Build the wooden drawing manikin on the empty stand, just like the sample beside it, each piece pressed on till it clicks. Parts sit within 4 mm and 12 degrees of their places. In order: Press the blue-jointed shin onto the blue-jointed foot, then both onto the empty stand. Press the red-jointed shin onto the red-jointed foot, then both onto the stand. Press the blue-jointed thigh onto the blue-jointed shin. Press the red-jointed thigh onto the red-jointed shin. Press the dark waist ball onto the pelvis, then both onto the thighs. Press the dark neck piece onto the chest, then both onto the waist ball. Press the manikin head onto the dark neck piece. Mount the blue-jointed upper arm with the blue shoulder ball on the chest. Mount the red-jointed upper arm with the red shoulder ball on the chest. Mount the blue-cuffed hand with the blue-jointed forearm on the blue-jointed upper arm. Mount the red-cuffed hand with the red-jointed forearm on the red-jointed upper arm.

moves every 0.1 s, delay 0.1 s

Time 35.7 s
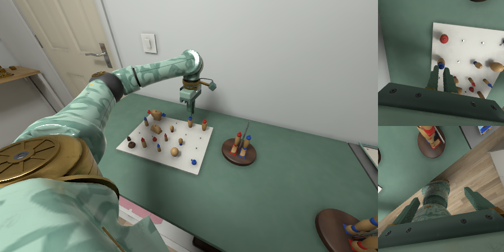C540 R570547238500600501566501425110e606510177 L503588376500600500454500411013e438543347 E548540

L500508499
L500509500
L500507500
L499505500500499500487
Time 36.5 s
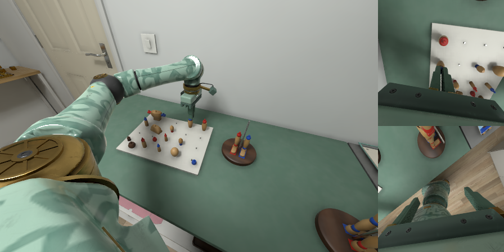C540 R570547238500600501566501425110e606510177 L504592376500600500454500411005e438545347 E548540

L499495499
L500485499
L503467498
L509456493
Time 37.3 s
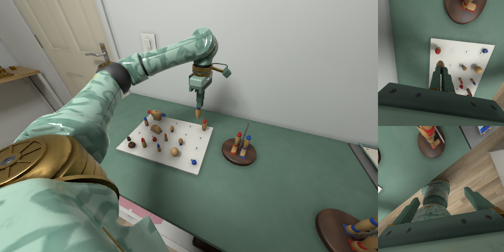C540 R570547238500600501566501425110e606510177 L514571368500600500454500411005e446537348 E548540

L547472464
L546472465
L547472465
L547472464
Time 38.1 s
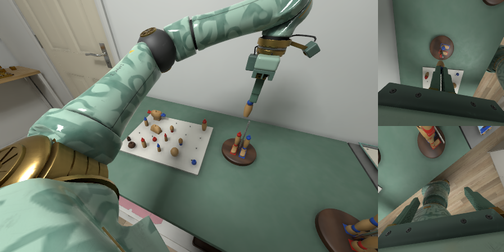C540 R570547238500600501566501425110e606510177 L549551341499600500454500411005e481517341 E548540

L511528491e509522503
L504531497
L500525500
L500516499
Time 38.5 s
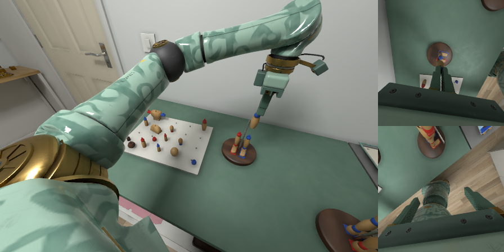C540 R569547237500600501566501425110e606510177 L556561336500600500454500411005e486523340 E548540

L500508499
L501505499
L500503499
L500502499
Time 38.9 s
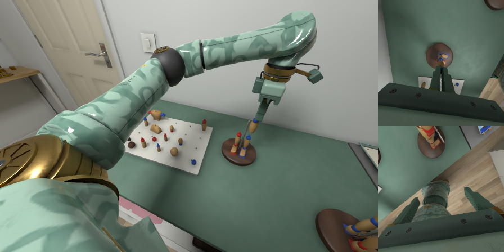C540 R569547237500600501566501425110e606510177 L556564335500600500454500411005e486527341 E548540

hold
hold
hold
L498504500
L497508500
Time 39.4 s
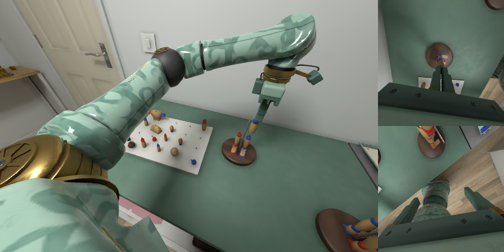C540 R569547237500600501566501425110e606510177 L556565335500600500454500411005e487527341 E548540

L499509500
L501508500
L501509499
L499511499
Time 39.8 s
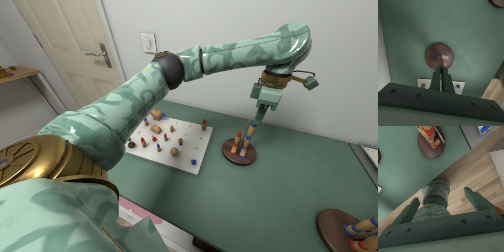C540 R569547237500600501566501425110e606510177 L556569335500600500454500411005e486529342 E548540

L498512499
L499514499
L500514500
L500513500
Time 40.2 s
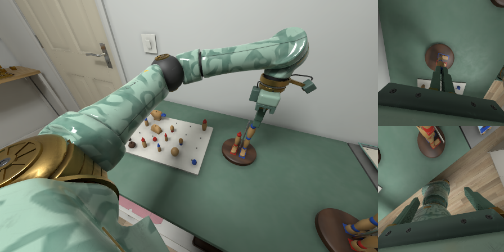C540 R570547238500600501566501425110e607510178 L556570336501600501454502411005e486531343 E548540

L499506501
L499499500
L499497500
hold
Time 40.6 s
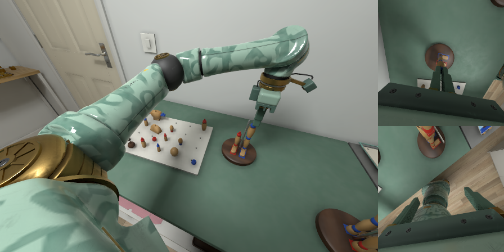C540 R569547237500600501566501425110e606510177 L556570335500600500454500411005e486530342 E548540

hold
hold
L500497499500500500510
L500497499500500500508
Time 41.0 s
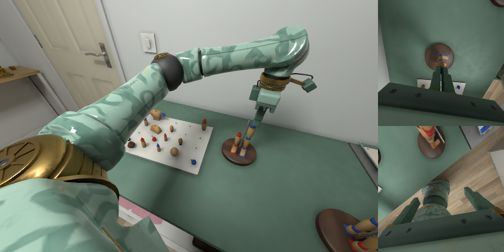C540 R569547237500600501566501425110e606510177 L556570335500600500454500411006e485530342 E548540

hold
hold
L499499500
L499494500
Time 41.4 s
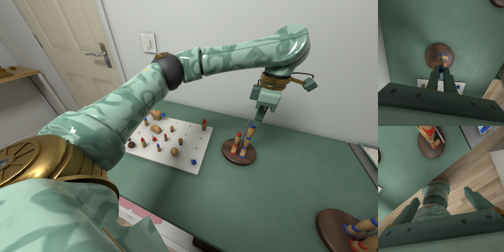C540 R569547237500600501566501425110e606510177 L556569335500600500454500411013e486530342 E548540

L499488500
L495480504
L489478509
L478491520
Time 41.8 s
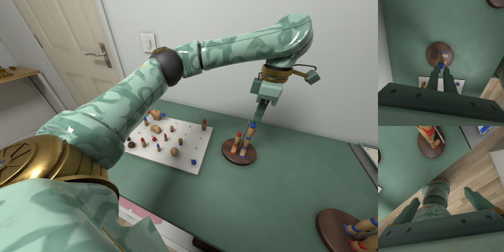C540 R569547237500600501566501425110e606510177 L555564337500600500454500411013e485527342 E548540

L467509530
L460522536
L458526538
L457527538
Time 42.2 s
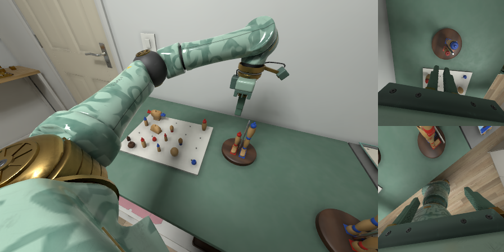C540 R569547237500600501566501425110e606510177 L542568349501600500454500411013e474529346 E548540

L458527537
L459526537
L463525534
L472522525
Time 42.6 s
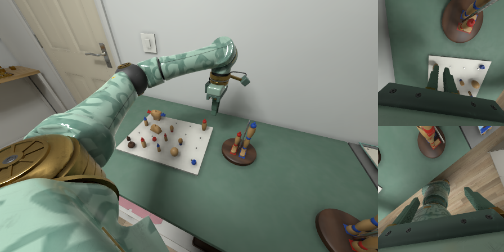C540 R569547237500600501566501425110e606510177 L525579365500600500454500411013e458538349 E548540

L481520516
L491513507
L498508502
L501503499
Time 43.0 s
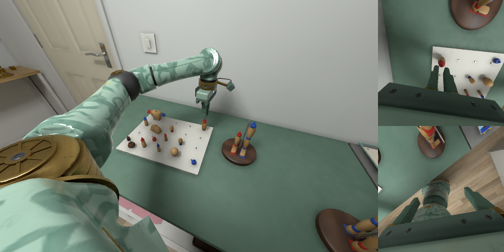C540 R569547237500600501566501425110e606510177 L518586371500600500454500411013e451543349 E548540

L501502499
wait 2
L500499499
hold
L500500499
L499504498
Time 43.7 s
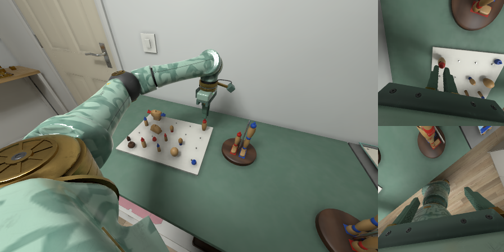C540 R569547237500600501566501425110e606510177 L519587371500600500454500411013e451543349 E548540

L498508498
L498511498
L499510499
L500508499e502508500
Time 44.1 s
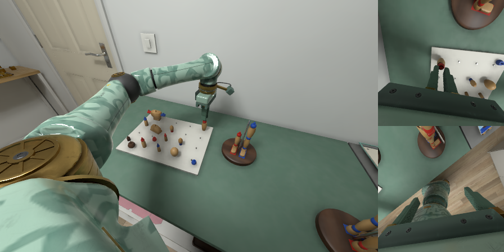C540 R569547237500600501566501425110e606510177 L518590371500600500454500411013e450545349 E548540

L500505500
hold
L499503500
L499503500499500500487
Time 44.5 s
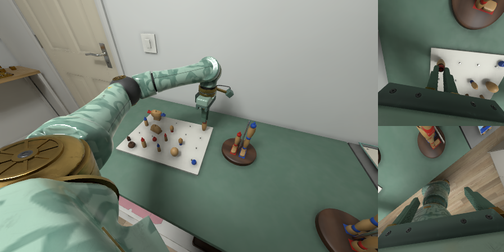C540 R570547238500600501566501425110e606510177 L519592371500600500454501411013e450547349 E548540

hold
hold
hold
L500501499
L500495499
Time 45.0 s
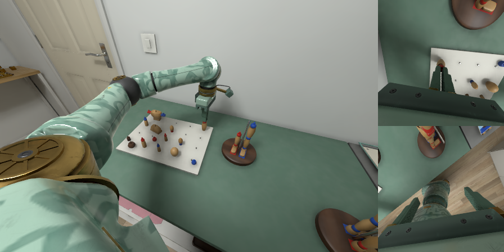C540 R570547238500600501566501425110e606510177 L519592371501600500454500411005e450547349 E548540

L501485498
L507475491
L516469482
L525467474
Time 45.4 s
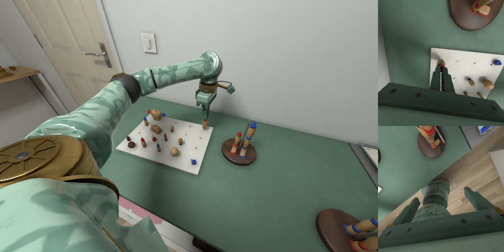C540 R569547237500600501566501425110e606510177 L520587369500600500454500411005e451544349 E548540

L531467468
L533466465
L533466464
L533467465500500500500
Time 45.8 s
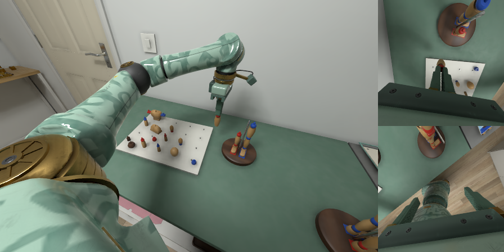C540 R569547237500600501566501425110e606510177 L531573357500600500454500411005e462536349 E548540

L530471467
L525480473
L517491481
L509501490
